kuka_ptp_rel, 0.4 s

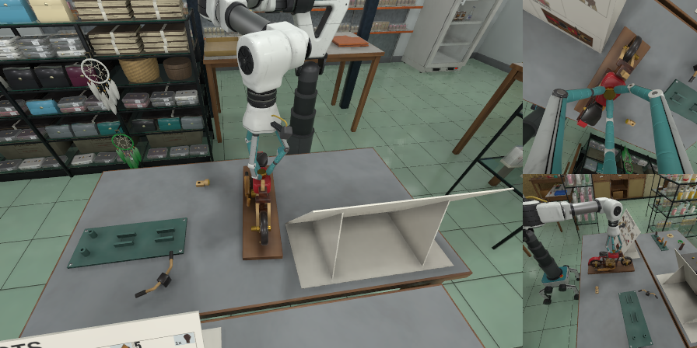R joints 98 39 -105 66 99 -83 119, 707 -353 981, 0 0 -100, -4 -100 0, 19, tips 0 -16 198, 14 7 198, -13 7 199. Torso joints 397. Base. Camera 1154 -423 1411, -71 11 -69, 15 99 0

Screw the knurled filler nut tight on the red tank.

PTP_REL {A1 0.05, A2 -0.19, A3 -0.75, A4 -0.21, A5 0.48, A6 0.59, A7 31.10}
GRIP(4.0)
SET_torso({t1 2.8})
